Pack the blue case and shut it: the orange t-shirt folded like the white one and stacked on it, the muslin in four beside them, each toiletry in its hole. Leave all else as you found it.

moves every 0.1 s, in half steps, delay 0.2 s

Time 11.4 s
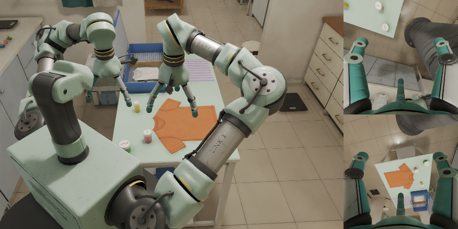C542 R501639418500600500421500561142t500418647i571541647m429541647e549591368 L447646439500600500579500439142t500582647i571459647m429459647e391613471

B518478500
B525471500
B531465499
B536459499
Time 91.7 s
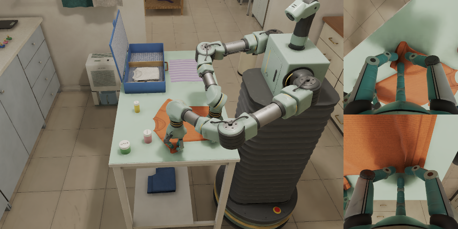C542 R548751488500600500589500455024t500478645i516510645m484510645e540670554 L504750472500600500400500500018t500519645i514492645m486492645e554679425

Rt500502500i498499500 Lt500501501
Rt500501500i500500501 Lm499499501
Rt500500501i501500501m499500501 Li501499500
R503494502t500494501i506503501m494503502 L502492501t500505501i505497501m495497501
R503490502t500485501i515508501m485509502 L502488501t500512501i513493501m488493501
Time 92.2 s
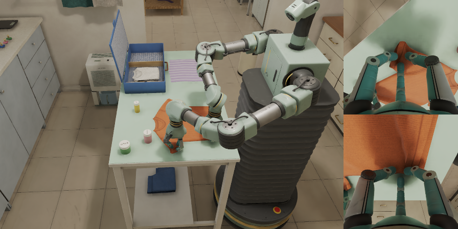C542 R548751488500600500589500455020t500480645i515509645m486508644e540670555 L503751472500600500400500500020t500520646i514492646m484491646e554680425

R503488502t500481500i520512501m480512501 L502484501t500517500i517491500m484491500
R502486501t500485500 L503484502i514492500m487493500
R502488501m490506500 L503484502502500501500i508495500
R501488503i504502500 L503486502
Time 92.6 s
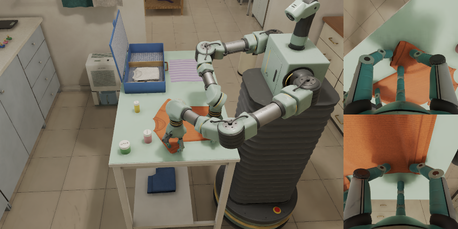C542 R548750488500600500589500455055t500463646i530517647m470517647e540669555 L503749472500600500400500500049t500534647i528484646m472484647e554679425

hold
R502492504
R504494505 L502494504
R506496506 L500496507
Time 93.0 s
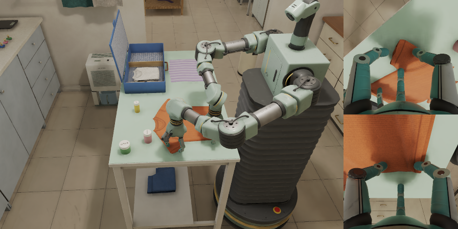C542 R548748488500600500589500455068t500458646i536521647m464521647e540668555 L503748472499600501400499500059t500538647i533481647m467481647e555678424

R507496507 L499496509
R507498507 L498496511
R506496509 L498496511
R508496510 L497496512
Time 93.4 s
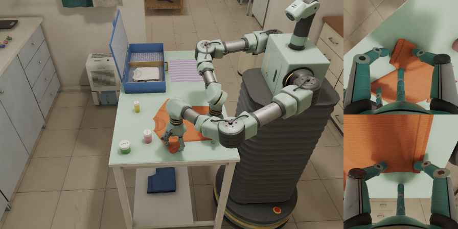C542 R548748489500600500589500455068t500458646i536521647m464521647e540668555 L503747473499600501400499500060t500538647i533481647m467481647e554678425

R508496510 L498496511
R509498508 L498498511
R506498506
L501498506
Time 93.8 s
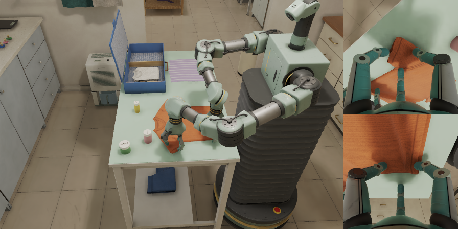C542 R549748490500600500589500455068t500458646i536521647m464521647e540668556 L502747474500600501400500500060t500538647i533481647m467481647e553678426

R502500504 L502500504
R502502504
R502504504 L503504502
R503506502 L502506501
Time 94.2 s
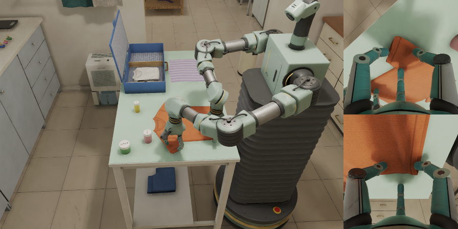C542 R550748490500600500589500455068t500458646i536521647m464521647e540668557 L502748475500600501400500500060t500538647i533481647m467481647e553678427

R502506501 L502508501
R502508501 L501508503
R502508501 L502508501
R502508501 L503508502
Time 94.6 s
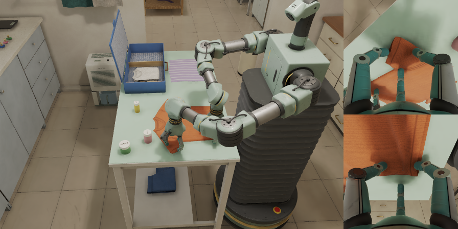C542 R550749490500600500589500455068t500458646i536521647m464521647e540669557 L502749475500600501400500500060t500538647i533481647m467481647e553679427

L503506502
hold
hold
hold
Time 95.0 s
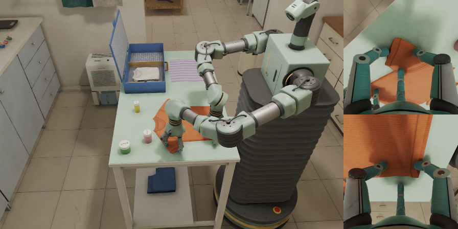C542 R550751490500600500589500455068t500458646i536521647m464521647e540670556 L502751475500600501400500500060t500538647i533481647m467481647e553680427

R502498504t500504500i496498500m504498500 L501498503t500496500i497502500m504502500
R501498506t500512500i490494500m510494500 Lt500488500i490506500m511506500
Ri489494500m510494500 L500498504t500488500i490506500
R500498507t500512500i489494500m510494500 L501498506t500488500i490506500m511506500
Rt500502500i498499500m502499500 Lt500497499i497502499m504502499
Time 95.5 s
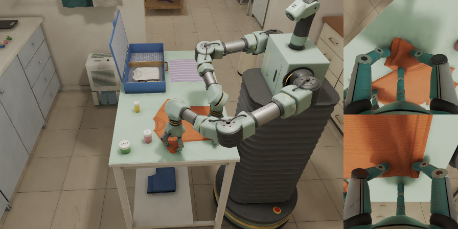C542 R550751491500600500589500455054t500466647i531518647m469518647e540670556 L502751475500600501400500500046t500530647i527484647m473484647e553680427

R499498506t500504499i494497498m506497498 L500498504t500494498i492504497m508505497
Rt500508497i490494496m510494496 Lt500492497i490506496m511507495
R501498506 L500498504
R501498506i493496498m507496498 L501498506
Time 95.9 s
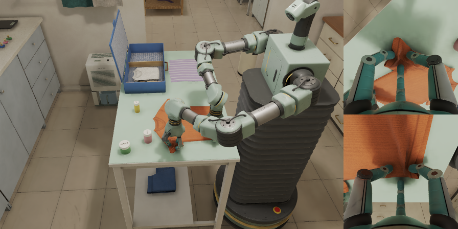C542 R549751491500600500589500455038t500473646i523514646m477514646e540670557 L502751476500600501400500500028t500522645i519489645m481489645e553680428

R501498506t500503500i496498499m504498499 L501498506t500497499i496502499m503502499
R500498507t500503500 L501498506m502501500
Rt500503500i498498500m502499500 L501498506t500498500m502501500
R500498507t500503500i497498500m502498500 L501498506
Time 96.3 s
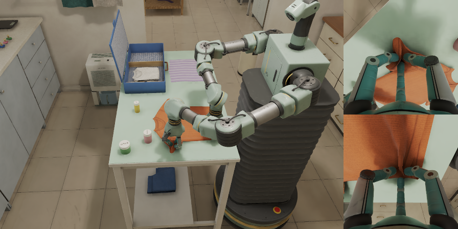C542 R549751492500600500589500455019t500481644i515509643m486508643e540670558 L501751476500600501400500500011t500515643i512494643m489494642e553680428

Rm503498500 L501496506t500501501i501499501m499499501
Ri499499500m501499500 L500496504t500502502i502499502m497498502
Rt500500501i501500501m499501501 Li503498502m496498503
Rt500499501i502501502m498502502 Lt500502501
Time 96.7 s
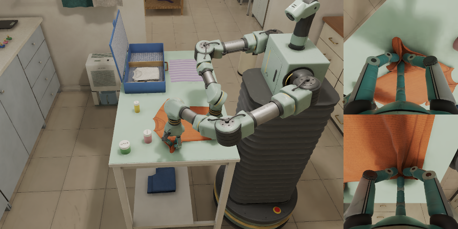C542 R549751492500600500589500455013t500484644i512507643m488507643e539670558 L501751477500600501400500500011t500514644i512494643m490494643e552680429

Rt500498501i503502502m497502502 Lt500501501
L503498502i502499501m499499501
Rt500499501m498501501 Lt500501501m499499501
Rt500499501i502501501m498501501 Li501499501
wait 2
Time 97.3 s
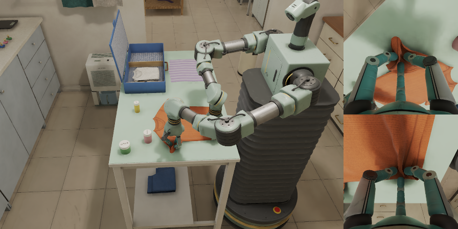C542 R549751493500600500589500455020t500482646i515509645m485509645e539670559 L501751477499600501400499500017t500516646i515492645m486492646e552680429

hold
R502498504t500502499i497498499m503498499 Lt500497499i497502499m503502499
Rt500504499i495497498m505497498 L501498503t500496499i495503498m505503498
Li495503498
R502498504t500503499 L501498506t500497499i495502498m504502498
R501498506t500502499i497498499m502499499 L501498506t500497499i496502499
Rm502499500 L501496506m502501499
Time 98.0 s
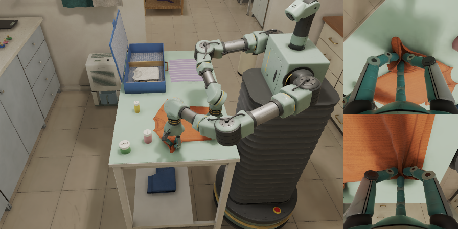C542 R549751493500600500589500455013t500485645i512507644m488507644e539670559 L501751477500600501400500500010t500513645i512494644m490494644e552680429

L501496506
Rt500501500 L501496506m502501500
hold
Rt500501500 Li497501499
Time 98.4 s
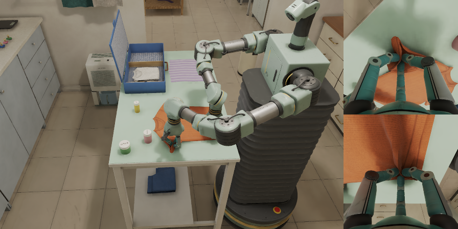C542 R549751493500600500589500455009t500487644i510506644m490506644e539670559 L501751477500600501400500500006t500511645i510494644m491495644e552680430

Rt500501500m501499500 L501498503t500498500m502501499
Ri498499500
Rt500501500
Rt500502500m502499499 Lt500498499i496502498m502502499
Ri498499499
hold
Rt500502500i497498499 Lt500498499
Rm502499500
hold
Rt500502499m503499499
Ri496498498
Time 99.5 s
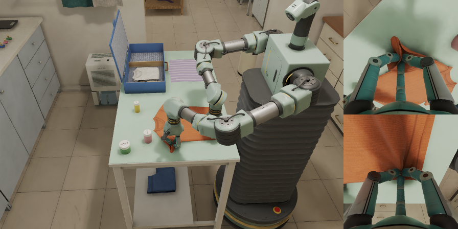C542 R549751493500600500589500455005t500490645i509505645m491505644e539670559 L500751478500600501400500500005t500510645i510494645m492495644e552680430

R502494504498500499500m503499499 L502494504
R504488505 L502486504497502501500
R504484505496500500500 L503480507497506501500
R504480505496500500500 L503474507496508502500
R505476508493500500500 L502470508494510501500
R506474509493500500500 L501466513493510503500
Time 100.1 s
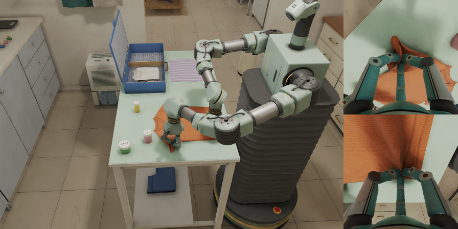C542 R549750493500600499589500455004t500490645i509505645m492504644e539669560 L500750478499600500400499501005t500510645i510494645m492495644e551679430

R505474510493500500500 L502466515493510503500
R503474514493500500500 L502466520493512503500
R502472515491500499500 L501464524491514504500
R503472518488500500500t500501500 L501464529489518503500
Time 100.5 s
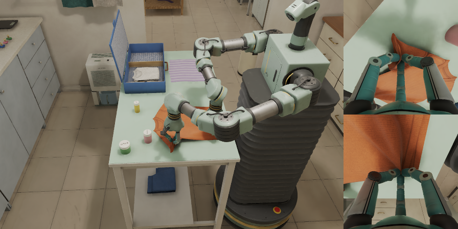C542 R550747494500600495589498455003t500490645i509506645m492504644e538668563 L500746479498600497400498507005t500511645i510495645m492495644e551676431

R502474523487500499500 L500462538488520504500m502500499
R501474529484500499500t500500502i501500503m500500503 L500466545486524503500t500499500
R500476533482500498500t500501502 L500468552485524505500i498501500
R500480538482500498500t500502502i500500502m501500502 L501474559485526505500t500500502i501499503m499499503
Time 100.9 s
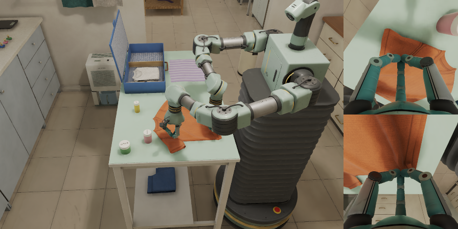C542 R550743497500599490589495455001t500491644i507504644m493504644e538667570 L500740483496600492401497516001t500509644i508496643m493496644e548671435

R501486540480500497500t500504500i497498500m504498500 L500482564483528504500t500499502
R501492540482500498500t500505500i496498500 L500490561483526504500t500498501i499500502m501500502
R501496529487500499500i496497500 L500494542487518501500t500496501i497502501m503502501
R501498517t500505497i495497497m506496496 Lt500496500i496502500m504502500
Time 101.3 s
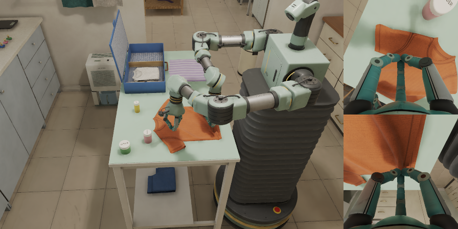C542 R549739502501598480589490456001t500492647i508505647m493504647e537668581 L500736492492598485405497530003t500509646i508495646m492495646e545666444

Rt500506497i494496496m507495496 L503498507497504501500t500499499i499501499m501501499
Rt500506497m507495496 Lt500495497i494504496m506504496
Li494504497
R503498499
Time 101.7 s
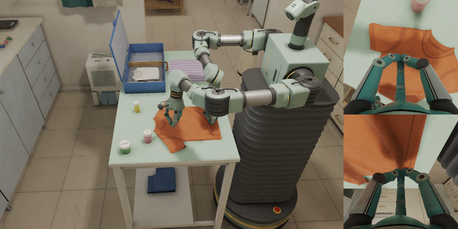C542 R549739505502597474589487456000t500493647i507504647m494504647e538670588 L499736497490597480407498538000t500507647i507495647m493496648e543665451

hold
R503498499500502500500t500503498i496498498m505497497 L504498498500498500500t500498499i497502498m504502498
R503498492503506499500t500490500i507504500m493504500 L505498489503496499500t500511501i508495500m492495501
R503498488504510500500t500477500i520512500m479512500 L507498478506492499500t500524501i522487501m478487501
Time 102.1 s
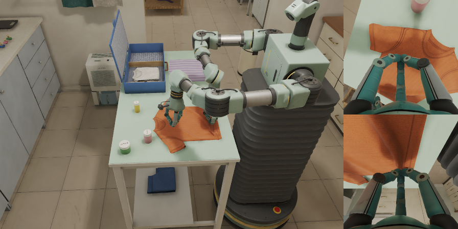C542 R549739505502597474589487456000t500493647i507504647m494504647e538670588 L499736497489597480408498538000t500507647i506496647m493496647e543665451

R503498480507512500500t500475500i525514500m474515500 L506500471506490499500t500526500i527485500m473485500
R504498479507514500500t500479499 L507500466506490499500t500522499
R504498479508514498500m489506499 L507502466507488497500m489494499
R504498479508516498500 L508502465508488498500
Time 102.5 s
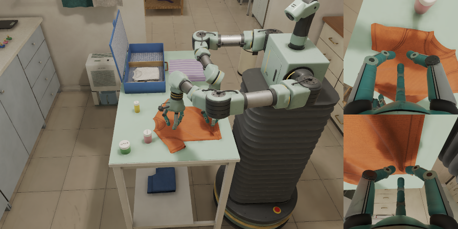C542 R549739504501597476587488452036t500474648i522513647m478513647e538670586 L500736495490598482406497535039t500528648i523486648m476486648e544665448

R502498478510518499500t500498500 L508504465508486498500
R502500478510518499500 L508504465508486498500
R502500478510520499500 L508506465508486498500
R504500479511520497500 L508508465509484496500
